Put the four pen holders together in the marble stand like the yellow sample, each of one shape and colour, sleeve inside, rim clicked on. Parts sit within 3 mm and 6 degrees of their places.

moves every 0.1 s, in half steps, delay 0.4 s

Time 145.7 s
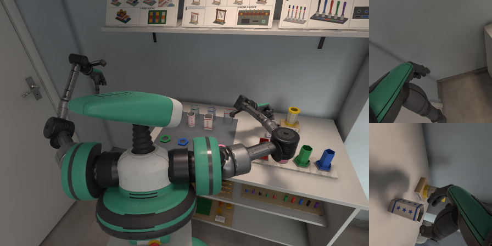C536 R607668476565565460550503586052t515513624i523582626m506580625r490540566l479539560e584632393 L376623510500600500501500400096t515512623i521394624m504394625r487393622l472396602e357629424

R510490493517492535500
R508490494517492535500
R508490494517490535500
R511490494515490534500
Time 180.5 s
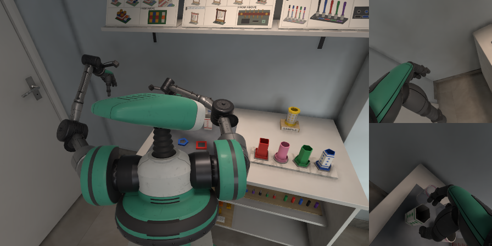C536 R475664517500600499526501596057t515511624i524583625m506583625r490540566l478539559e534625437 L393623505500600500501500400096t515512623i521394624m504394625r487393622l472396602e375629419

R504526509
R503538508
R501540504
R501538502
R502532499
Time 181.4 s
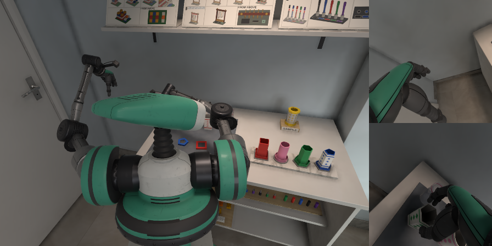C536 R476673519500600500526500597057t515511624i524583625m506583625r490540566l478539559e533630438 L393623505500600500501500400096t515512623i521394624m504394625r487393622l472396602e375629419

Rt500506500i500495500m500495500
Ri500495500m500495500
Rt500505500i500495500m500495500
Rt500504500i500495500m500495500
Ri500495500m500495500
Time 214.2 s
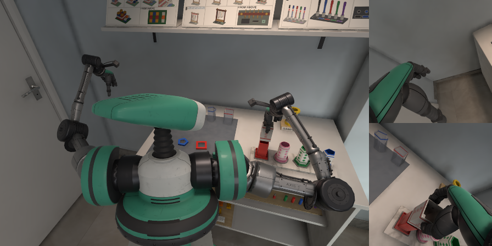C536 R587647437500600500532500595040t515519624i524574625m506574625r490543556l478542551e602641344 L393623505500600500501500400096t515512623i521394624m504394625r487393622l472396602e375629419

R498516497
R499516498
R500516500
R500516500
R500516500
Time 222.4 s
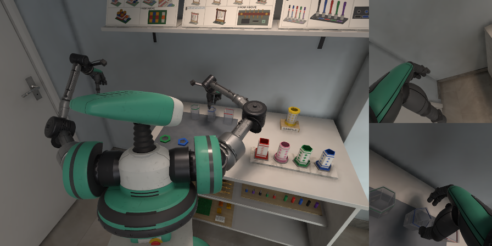C536 R534665522500600500543500590058t515510624i524583625m506583625r490540566l478539559e564621425 L377623511500600500501500400096t515512623i521394624m504394625r487393622l472396602e358629425

R499520498
hold
hold
Rt500503500i500497500m500497500
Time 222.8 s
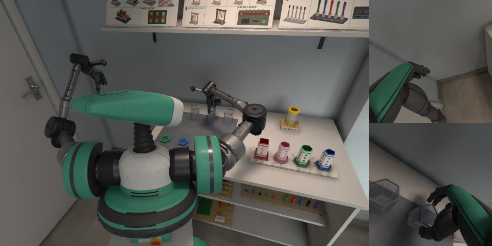C536 R534674522500600500542500591058t515510624i524583625m506583625r490540566l478539559e565624425 L377623512500600500501500400096t515512623i521394624m504394625r487393622l472396602e358629425

Rt500505500i500495500m500495500
Ri500495500
Rt500505500i500495500m500495500
Rt499504500i500495500m500495500
Rt499504500i500495500m500495500
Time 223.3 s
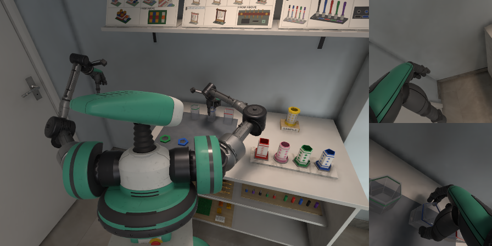C536 R533675522500600500542500591055t515511624i524582625m506582625r490540566l478539559e565626425 L377623511500600500501500400096t515512623i521394624m504394625r487393622l472396602e358629425

Rt500499500i500495500m501500500
Rt500499500i500498500m500501500
Rt501509499i499497500m500496499r500500499
Rt501519497i499494499m500491498r500500497l501500498
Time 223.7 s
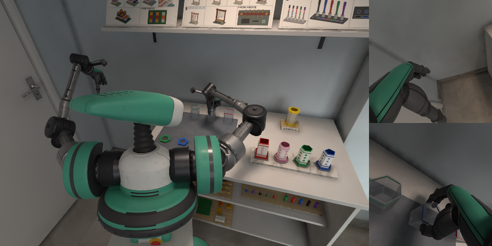C536 R533675522500600500542500591045t515516625i524576625m506577626r490540566l478539559e565626425 L377623512500600500501500400096t515512623i521394624m504394625r487393622l472396602e358629425

Rt502524495i499491498m500488497
Ri499490498r500500497l501501497
R502496499t501522495i499489497m500487496r500500497
R502488499r500500497l501501498
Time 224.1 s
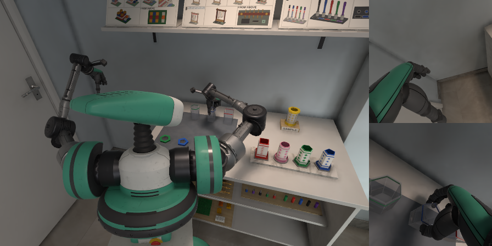C536 R533675522500600500542500591044t515516624i524574626m506576625r490540566l478539559e565626425 L377623512500600500501500400096t515512623i521394624m504394625r487393622l472396602e358629425

R503476498i498489498r500500497l500500498
R506460495
R508448494m500488497r500501497l500500498e504474492
R508440491e504474492
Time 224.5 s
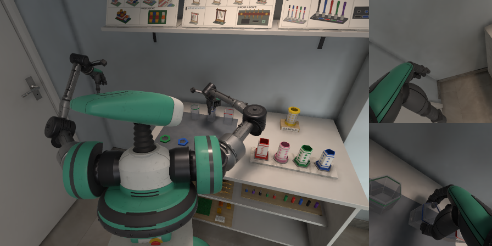C536 R534675522500600500542500591042t515518624i524573625m506575625r490540562l479540556e565625425 L377623512500600500501500400096t515512623i521394624m504394625r487393622l472396602e358629425

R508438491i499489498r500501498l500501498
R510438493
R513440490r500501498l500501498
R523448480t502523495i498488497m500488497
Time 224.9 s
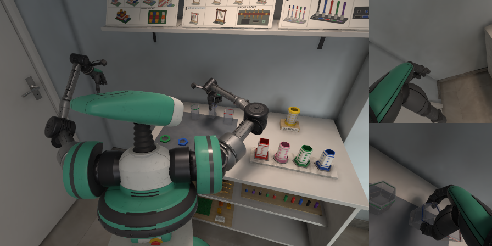C536 R535667521500600500542500591042t515517624i524573625m506575625r490540559l479540554e566623424 L377623512500600500501500400096t515512623i521394624m504394625r487393622l472396602e358629425

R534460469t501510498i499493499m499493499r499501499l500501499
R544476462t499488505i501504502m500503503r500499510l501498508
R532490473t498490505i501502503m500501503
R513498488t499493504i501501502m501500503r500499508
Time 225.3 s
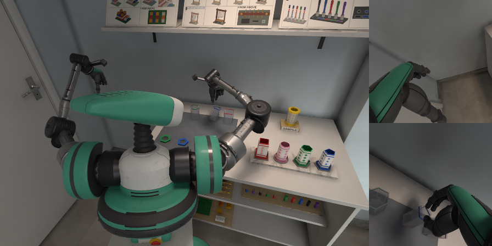C536 R537654519500600500542500591012t516536620i523563624m506564622r490541557l478541552e566619422 L377623512500600500501500400096t515512623i521394624m504394625r487393622l472396602e358629425

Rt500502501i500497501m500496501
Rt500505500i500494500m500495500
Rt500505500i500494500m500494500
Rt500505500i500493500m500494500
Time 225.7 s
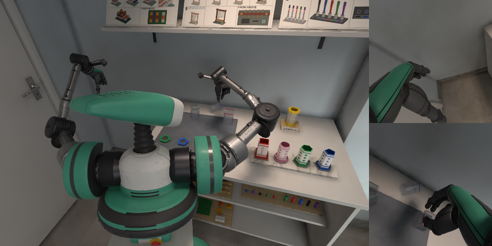C536 R544650513499600501542500591018t515531624i524564625m506564625r490540565l479539558e572619416 L377623511500600500501500400096t515512623i521394624m504394625r487393622l472396602e358629425

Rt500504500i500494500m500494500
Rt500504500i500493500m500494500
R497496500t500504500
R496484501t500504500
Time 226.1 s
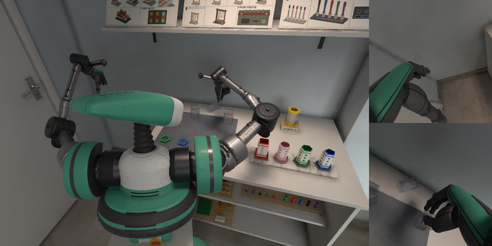C536 R544650513500600500542500591007t515536624i524558626m506558626r490540566l479539559e572619416 L377623512500600500501500400096t515512623i521394624m504394625r487393622l472396602e358629425

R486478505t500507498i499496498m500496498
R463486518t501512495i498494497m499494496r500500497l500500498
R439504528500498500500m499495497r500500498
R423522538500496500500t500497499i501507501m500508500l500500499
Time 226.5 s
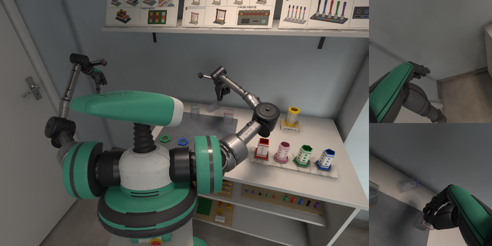C536 R543649513500600500542500591000t515540625i524551626m506551626r490540566l479539559e572619416 L377623512500600500501500400096t515512623i521394624m504394625r487393622l472396602e358629425

R416534541500496500500t500476502i501525502m501526502r500500501l500500501
R413540541500496500500t500465501i500534500m500531501r500500502l500500502e440500547
R414540539502494499500t500469501m500528500
R419540539502492499500i499516498
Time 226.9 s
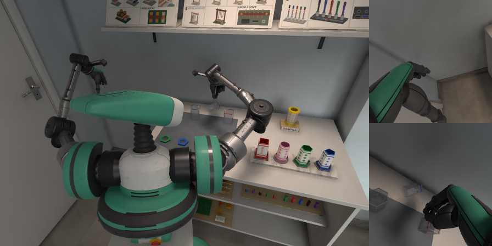C536 R535648517500600500541500591000t515543623i524550625m506550625r490540564l479539557e567617421 L377623511500600500501500400096t515512623i521394624m504394625r487393622l472396602e358629425

R431540532500494500500
R454534522i500502500
R474526512
hold
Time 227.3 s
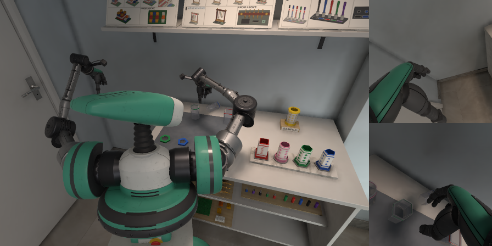C536 R517656526500600500538500593057t515511625i524583626m506582626r490540566l479539559e555618431 L377623512500600500501500400096t515512623i521394624m504394625r487393622l472396602e358629425

hold
R502498499
hold
R500504500
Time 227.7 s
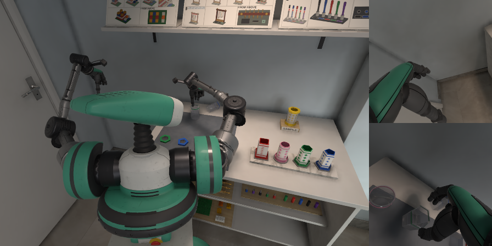C536 R508663531500600499536501593064t515507625i524586625m506586625r490540566l479539559e546621436 L377623512500600500501500400096t515512623i521394624m504394625r487393622l472396602e358629425

R500518500500498500500
R500532500
R500540500
R499542498501500502500
R499538498e504510499
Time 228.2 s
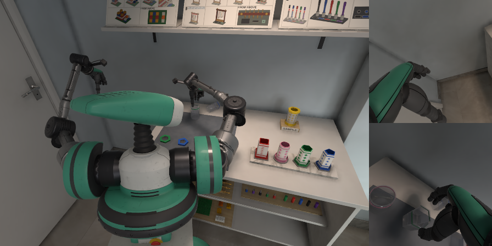C536 R508663531500600500536500593064t515507625i524586625m506586625r490540566l479539559e546621437 L377623512500600500501500400096t515512623i521394624m504394625r487393622l472396602e358629425

R502530499
R500514500
hold
hold
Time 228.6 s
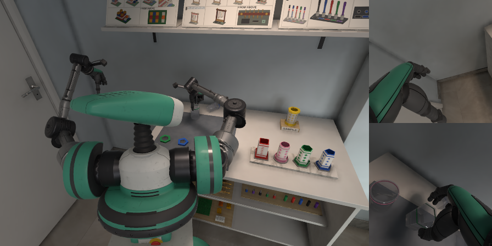C536 R508671531500600500535500594064t515507625i524586625m506586625r490540566l479539559e547625437 L377623512500600500501500400096t515512623i521394624m504394625r487393622l472396602e358629425

Rt500503500i500496500m500496500
Rt500504500i500495500m500495500
Rt500504500i500495500m500495500
Rt500504500i500495500m500495500
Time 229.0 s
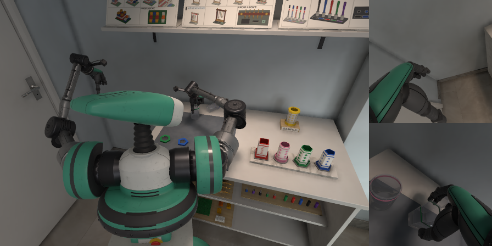C536 R508675531500600500535500594064t515507625i524586625m506586625r490540566l479539559e547626437 L377623512500600500501500400096t515512623i521394624m504394625r487393622l472396602e358629425

Rt500504500i500495500m500495500
Rt500504500i500495500m500495500
Rt500499500i500495500m500495500
Rt500505500i500498500m500498500
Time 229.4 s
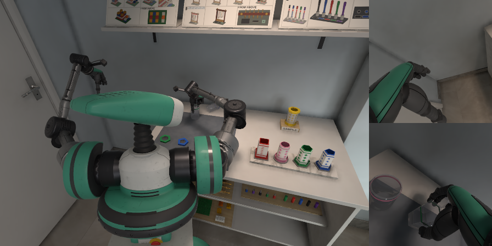C536 R508675531500600500535500594056t515511625i524581625m506581625r490540566l479539559e547626437 L377623512500600500501500400096t515512623i521394624m504394625r487393622l472396602e358629425

Rt501514498i499495499m500495498r500501498l500500498
Rt501524496i499492498m500493497r500500497l501500497
Ri499491498m500491497
Rt501523496i499488498m500488497r500500497l501501497
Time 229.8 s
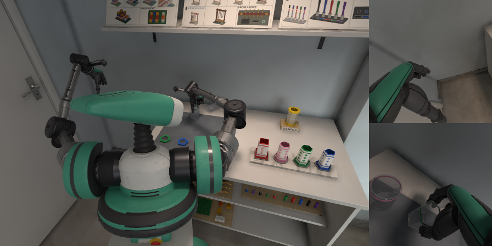C536 R508675531500600500535500594051t515511625i524577625m506577626r490540566l479539559e547626437 L377623512500600500501500400096t515512623i521394624m504394625r487393622l472396602e358629425

R502496499r500500497
R500486497t502522496l500500498
R505478494r500500497l500500498
R517476480
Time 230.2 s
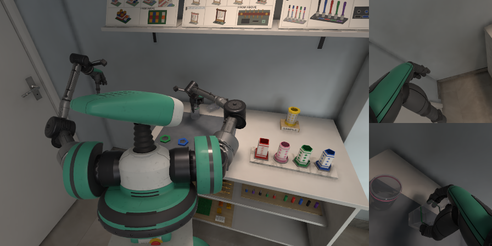C536 R508675531500600500535500594048t515515624i524577625m506577625r490540563l479539557e547626437 L377623512500600500501500400096t515512623i521394624m504394625r487393622l472396602e358629425

R534482465r500501497l500501498
R548488454
R552494449
R552498446r500501498l500501498e561496454
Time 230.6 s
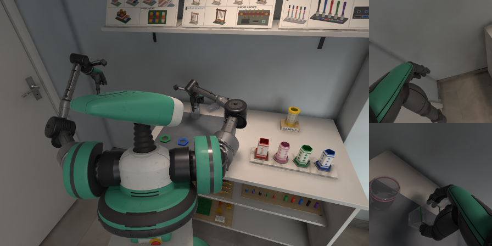C536 R509672530500600500535500594047t515514624i524577625m507577625r490540560l479540554e548625436 L377623512500600500501500400096t515512623i521394624m504394625r487393622l472396602e358629425

R552498446e558496451
R554496445499498498500e556498448
R554500445r499502499
R552498446
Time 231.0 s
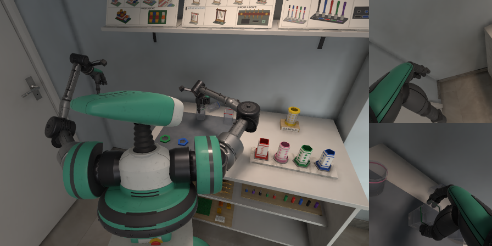C536 R518671520500600501535499594047t515514624i524577625m507577625r490541558l479541552e559624429 L377623512500600500501500400096t515512623i521394624m504394625r487393622l472396602e358629425

R552498446
R552496446
R552496446
R552498446
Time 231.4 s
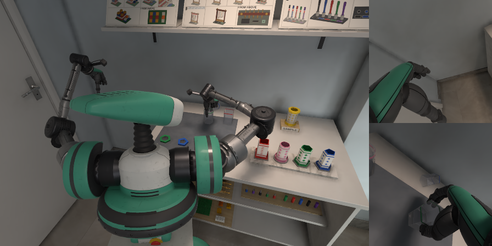C536 R529671509500600501534499594047t515514624i524577625m507577625r490543556l478542551e571624418 L377623512500600500501500400096t515512623i521394624m504394625r487393622l472396602e358629425

R553498448
R553498448
R552498446
R552498446500498500500
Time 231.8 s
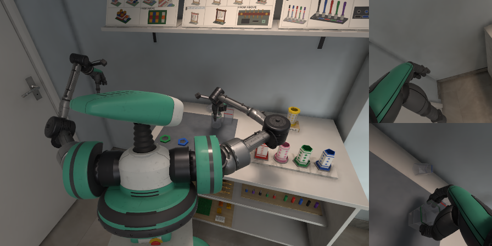C536 R540670497500600501534499594047t515514624i524577625m507577625r490543556l478542551e580626406 L377623512500600500501500400096t515512623i521394624m504394625r487393622l472396602e358629425

R552496446
R553492448
R554486449
R554476452
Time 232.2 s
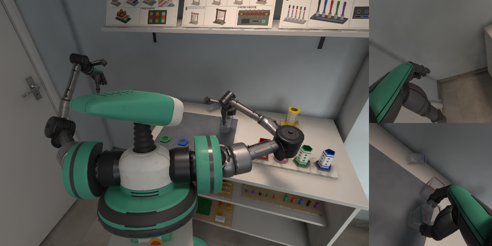C536 R550670486500600501534499594047t515514624i524577625m507577625r490543556l478542551e586629391 L377623512500600500501500400096t515512623i521394624m504394625r487393622l472396602e358629425

R551468454
R550460460e502514453
R548454464e500516463
R548452467e500514470
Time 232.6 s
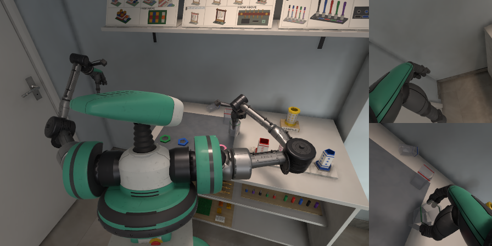C536 R561668475500600501534499594047t515514624i524577625m507577625r490543556l478542551e589631376 L377623512500600500501500400096t515512623i521394624m504394625r487393622l472396602e358629425

R546450468e498510474
R545448466
R546450465
R548454467499498498500
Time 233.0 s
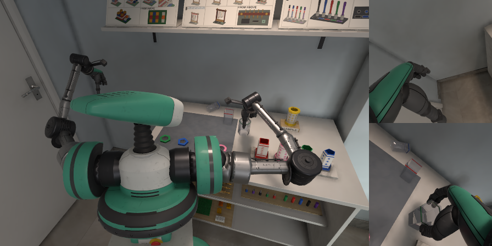C536 R571660466500600501533499594047t515514624i524577625m507577625r490543556l478542551e589634365 L377623512500600500501500400096t515512623i521394624m504394625r487393622l472396602e358629425

R552458466
R554468462
R558478457
R560488457e494516472
